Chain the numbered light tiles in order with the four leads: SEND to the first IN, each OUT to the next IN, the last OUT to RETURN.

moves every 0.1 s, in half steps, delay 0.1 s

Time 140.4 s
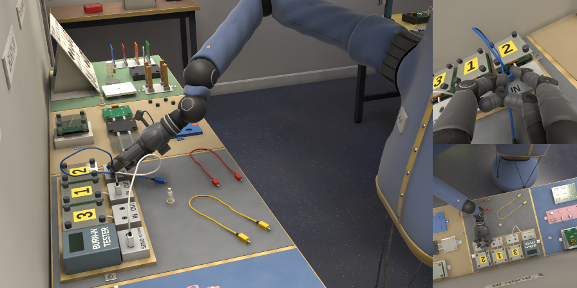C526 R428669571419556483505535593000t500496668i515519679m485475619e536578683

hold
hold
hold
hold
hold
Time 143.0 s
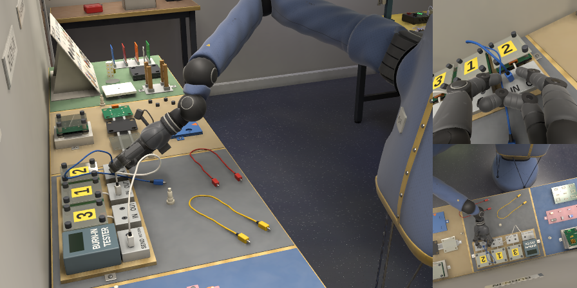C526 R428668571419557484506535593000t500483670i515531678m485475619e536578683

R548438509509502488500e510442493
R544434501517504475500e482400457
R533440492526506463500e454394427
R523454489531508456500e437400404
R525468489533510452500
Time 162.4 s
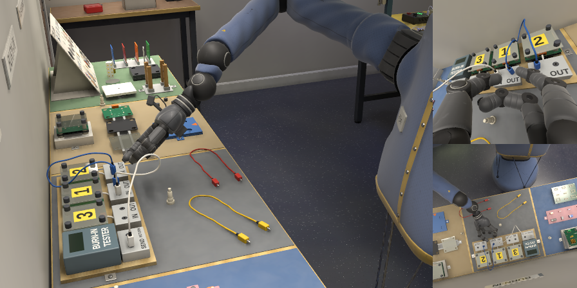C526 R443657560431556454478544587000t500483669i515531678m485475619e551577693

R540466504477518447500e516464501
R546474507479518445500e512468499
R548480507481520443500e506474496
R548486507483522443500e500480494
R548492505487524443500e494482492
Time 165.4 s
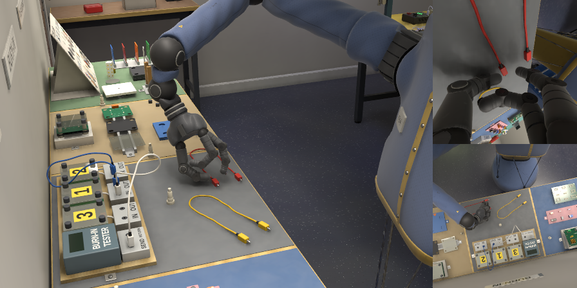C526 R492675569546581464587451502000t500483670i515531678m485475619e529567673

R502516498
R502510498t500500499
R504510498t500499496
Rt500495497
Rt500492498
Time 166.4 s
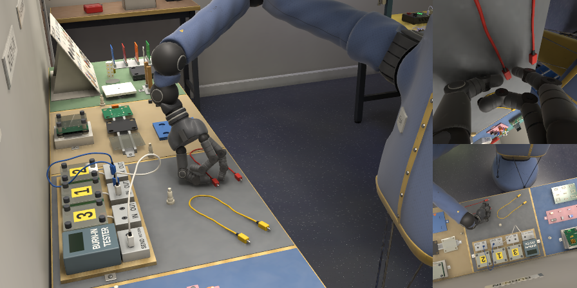C526 R491678568545582464588453502000t500487665i515519678m485475619e528568673

Ri500482495
R506502498i500479493
hold
Rt500506498i500481493
hold
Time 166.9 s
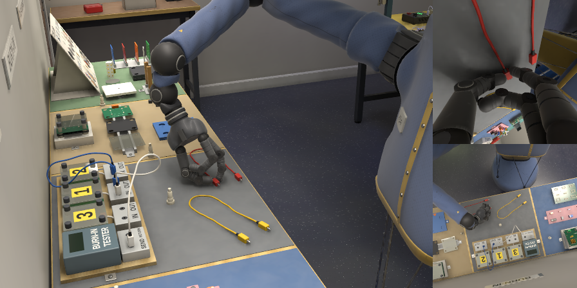C526 R491678569545582464588452502000t500492670i515517679m485475619e528568673

hold
R506494498
R506484498
R504470496
R502462496
R502472498
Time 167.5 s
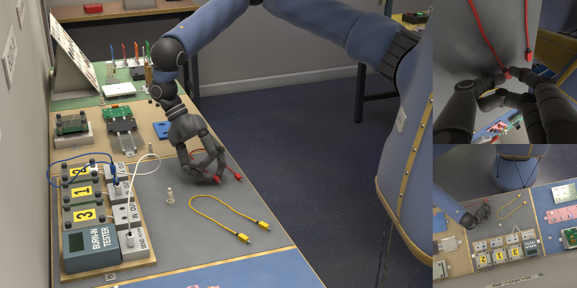C526 R492674569546581464587452502000t500491671i515516679m485475619e529567674

hold
hold
hold
R498474504494494508500
R493448510487488519500
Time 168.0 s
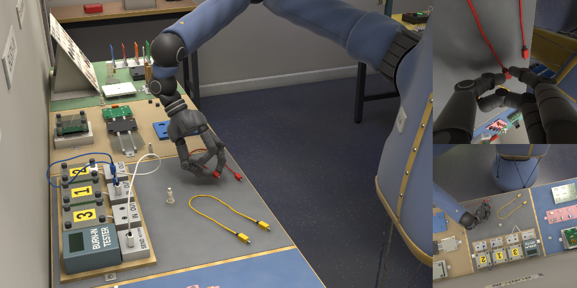C526 R492671569546581464588452502000t500491671i515516679m485475619e530566674

R487430519480480531500e560480544
R480422529474472539500e573478550
R476422533473470543500
R474426535475470545500
R474426535479470547500
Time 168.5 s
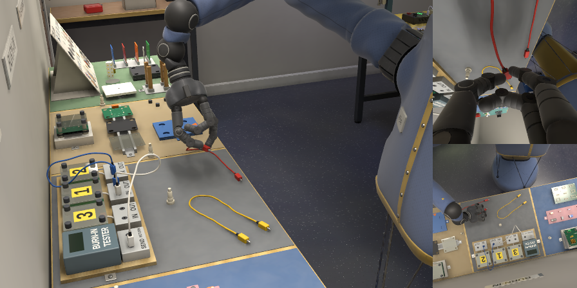C526 R486654575529585455594482528000t500491671i515516679m485475619e546561685

R474426535481470549500
R474430535483470549500e570508538
R470434534487470549500
R458442532491470550500
R448452527491470552500
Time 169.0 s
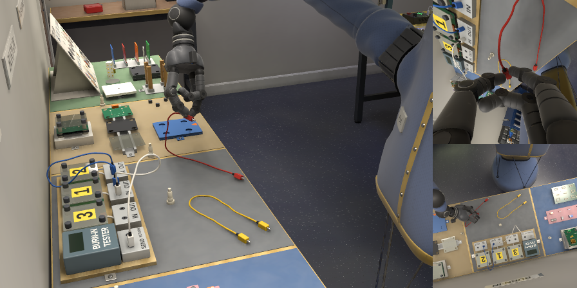C526 R476634586502583445576535555000t500491671i515516679m485475619e566563696

R437472518493472552500
R431492512497474552500
R430512500501474554500e509524511
R430526492503474556500e506526508
R433536488505476556500e502532508
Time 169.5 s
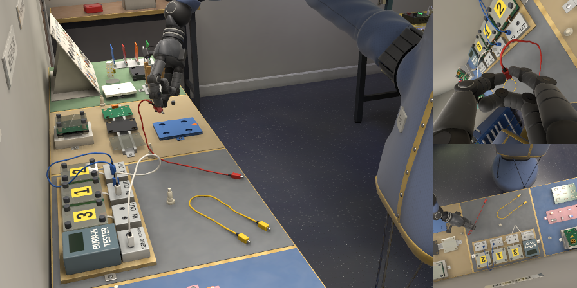C526 R457631590478577440532564570000t500491671i515516679m485475619e571568700

R435542486507478556500e498536508
R437546486509478557500e496536508
R437550486511480557500e492532504
R439554486513482557500
R443558485515484555500
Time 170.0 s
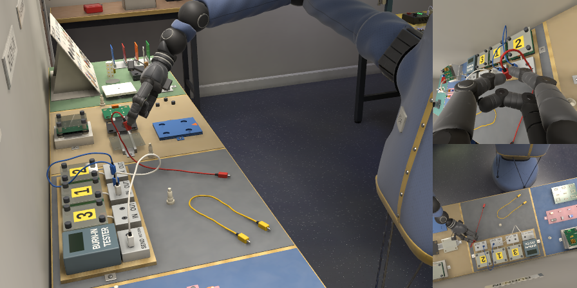C526 R439642587457566438486563577000t500491671i515516679m485475619e568574700

R451560487515486549500
R463562490514490541500
R478558493508496527500
R492548496
R500526496500500504500
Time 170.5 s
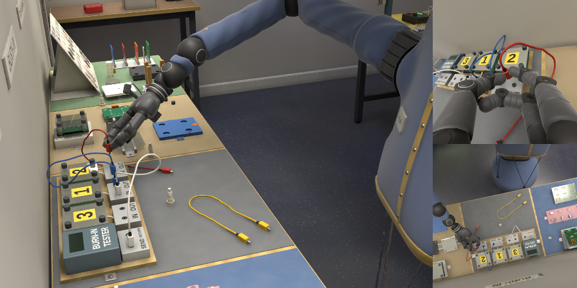C526 R426659585440553440455540580000t500491671i515516679m485475619e563582699

R502508496
hold
hold
R504512498
R508524500502500500500
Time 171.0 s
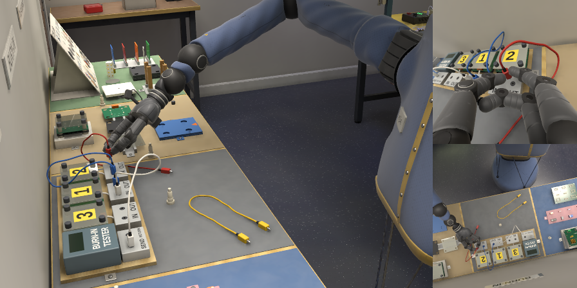C526 R426661584440552440455540580000t500491671i515516679m485475619e562584699

R506522500e502520504
R504512498e502522504
R502510498
R502508498
R502508498
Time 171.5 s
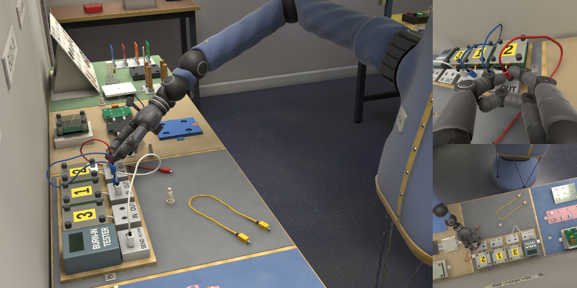C526 R426667585440553440455539580000t500491671i515516679m485475619e561588700

R502510498
R502510498
R502508498
hold
hold
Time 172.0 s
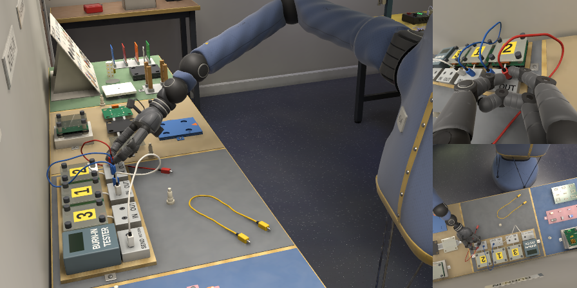C526 R426668585439552440455539580000t500490671i515515679m485475619e561589700

R502502498
R502498498
hold
hold
hold
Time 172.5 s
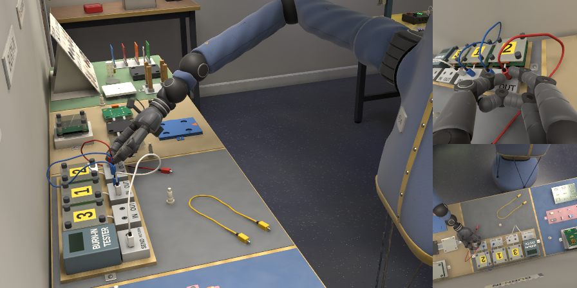C526 R426668585440553440455539580000t500490671i515515679m485475619e561589700

Rt500482502i500514500
Rt500485500i500511498
Rt500485499i500511498
Rt500496497i500513499
Rt500504498i500507501
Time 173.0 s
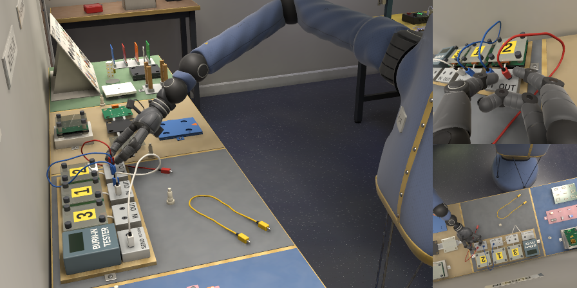C526 R426669585440553440455539580001t500476672i515525677m485475619e561589700

Rt500507499
Rt500506500i500500501
Rt500504500
Ri500499500
hold
hold
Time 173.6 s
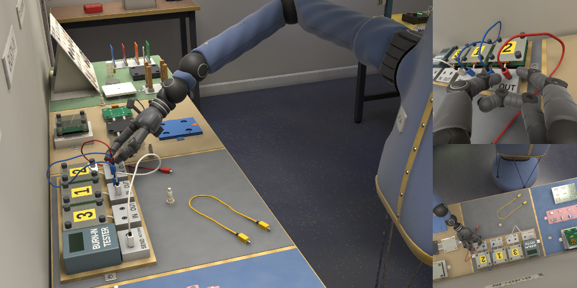C526 R426669585440553440455539580000t500482670i515531678m485475619e561589700

R497494490502500500500
R495492482504500502500
R497492486
hold
hold
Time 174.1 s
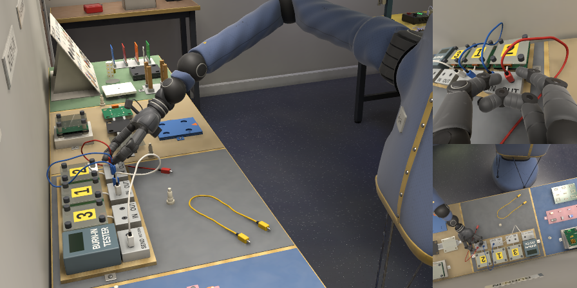C526 R425668583439553441455538581000t500483670i515531678m485475619e559588698

hold
Rt500511499i500489500
Ri500483499
Ri500482498
Rt500505499i500482496
